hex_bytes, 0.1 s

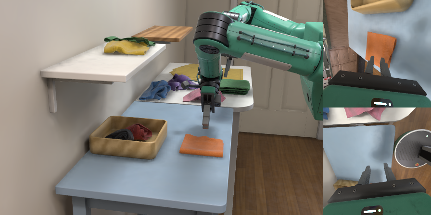R 237 344 1529, -15 99 -1, 99 15 -4, 40. L 158 465 1263, -14 70 -70, 14 71 69, 19. Base. Camera 1328, 0 31 95, 100 -1 0

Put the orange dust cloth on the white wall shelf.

7FB8017FE800800800A247FF79782D73E803800CB3800800800
